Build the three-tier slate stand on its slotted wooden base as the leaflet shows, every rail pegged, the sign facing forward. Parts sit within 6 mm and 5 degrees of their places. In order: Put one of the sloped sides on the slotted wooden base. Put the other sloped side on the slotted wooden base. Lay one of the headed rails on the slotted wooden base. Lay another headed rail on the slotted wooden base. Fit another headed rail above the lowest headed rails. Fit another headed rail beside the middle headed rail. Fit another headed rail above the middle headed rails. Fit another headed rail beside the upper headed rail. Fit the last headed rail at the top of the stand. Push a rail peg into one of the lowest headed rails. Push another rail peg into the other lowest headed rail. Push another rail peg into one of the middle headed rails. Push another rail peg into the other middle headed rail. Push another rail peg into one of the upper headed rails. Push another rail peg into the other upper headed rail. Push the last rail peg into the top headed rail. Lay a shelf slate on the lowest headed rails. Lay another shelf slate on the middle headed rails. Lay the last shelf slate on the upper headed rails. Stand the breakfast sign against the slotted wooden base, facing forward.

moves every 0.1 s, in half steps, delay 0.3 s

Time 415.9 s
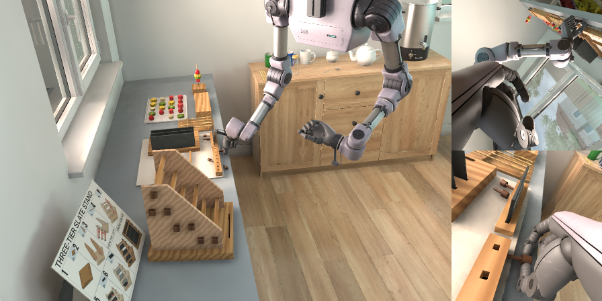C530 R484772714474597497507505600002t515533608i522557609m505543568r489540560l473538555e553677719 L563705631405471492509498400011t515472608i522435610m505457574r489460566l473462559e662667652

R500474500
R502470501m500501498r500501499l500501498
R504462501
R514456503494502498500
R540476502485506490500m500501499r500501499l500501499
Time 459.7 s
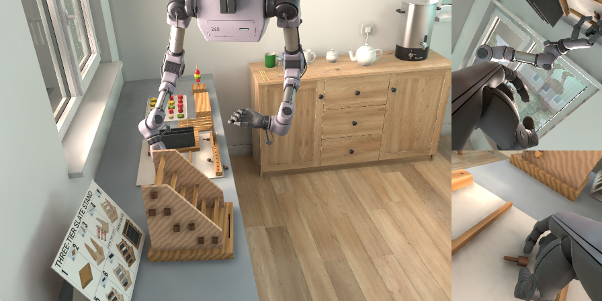C530 R421769677524596512526506404012t515526608i522563609m505543574r489540566l473537560e429670749 L496705662422470445558498419011t515472608i522435610m505457574r489460566l473462559e571668729

R499500502
R499502502t500503500i500497500 L496498488496500499500
R499504502t500505500i500495500 L488496463491502496500
R500504500 L480492435485504494500
Rt500503500i500495500 L472488410479504492500
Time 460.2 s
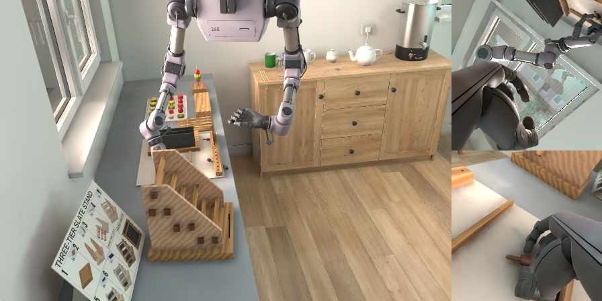C530 R421770677524596512526506404011t516528608i522564609m505543575r489540567l473538559e430671749 L496705661422470445558498419011t515472608i522435610m505457574r489460566l473462559e571668729

Rt500502500i500495500 L466486397476504491500
R498500499t500498500i500499500 L464484392474506490500
Rt500501499i500499499m500500498r500500498 L465484390473506487500
Rt501504498i500497498m500500497r500500497l500500497 L465484390473504487500
Ri500497498m500500497r500500497 L468486404478504490500
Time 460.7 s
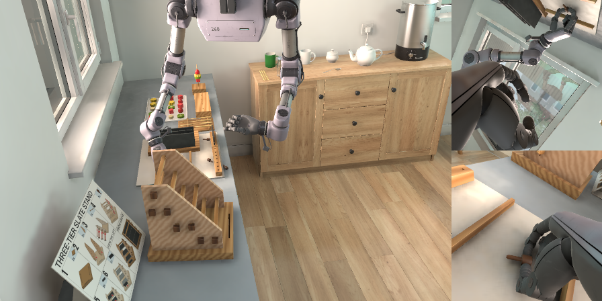C530 R421771677524596512526506404004t515532609i522558610m505543575r489540567l473538559e430671748 L489702641418466454554480418011t515472608i522435610m505457574r489460566l473462559e566674716

Rt501505498i500495498m500500497r500500497 L475490424483504494500
Rm500500497r500500497l500500498 L484494451489502496500
Rm500500497r500500497l500500498 L493498478
Rm500500497r500500497l500500498 L499500497499498497500
Rm500500497r500500497l500501498
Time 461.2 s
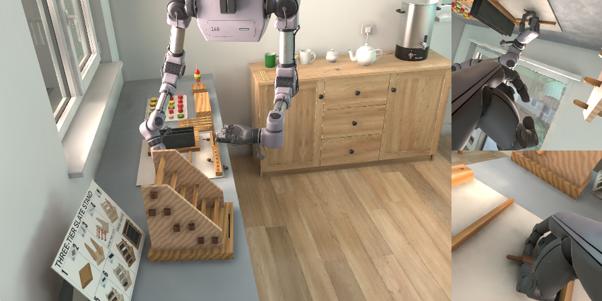C530 R421771677524596512526506404003t516533608i522557609m505544571r489540563l473537556e430671748 L481698617413465465548459422011t515472608i522435610m505457574r489460566l473462559e557678692

R500496500
R501486498m500500497r500501497l500501498
R500476500
R502472501
R502468501m500501498r500501499l500501499
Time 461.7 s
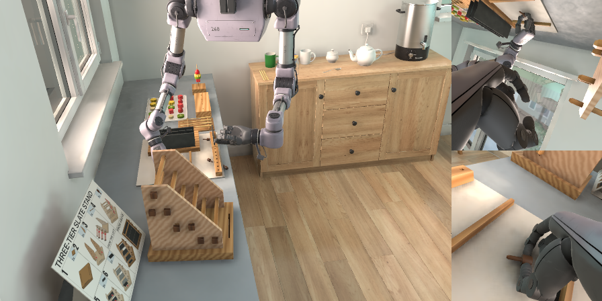C530 R421770677524596512526506404003t516533608i522557609m505544566r489540558l473538553e430671749 L481698615413466465548457423011t515472608i522435610m505457574r489460566l473462559e556678690

R501456498501502498500
R504456495503510493500
R511470489506518483500
R519486484511524476500
R520494480512526475500
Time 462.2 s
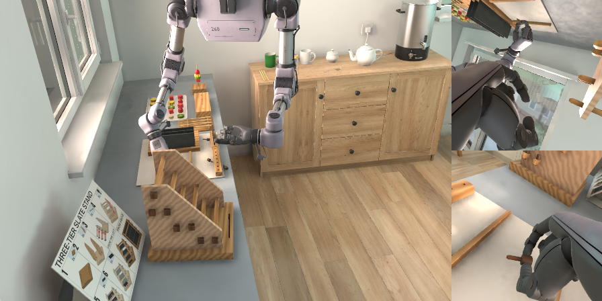C530 R422761677525596512525506403003t516533608i522557609m505545563r488542556l472540552e429668754 L481698616413466465548457423011t515472608i522435610m505457574r489460566l473462559e556678690

R520496482510528474500
R519496484510528474500
R517496483512526475500
R518496481512526475500
R516494480512526475500
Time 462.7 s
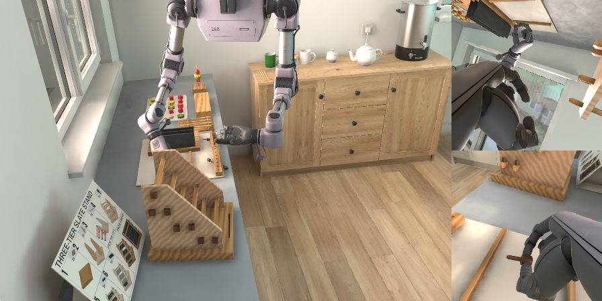C530 R427757673548587512504512401003t516533608i522557609m505545563r488542556l472540552e428668753 L481698616413466465548457423011t515472608i522435610m505457574r489460566l473462559e556678690

R516494480514526473500
R514492480514524475500
R515492478512526475500
R514492480513524473500
R514492480514524473500
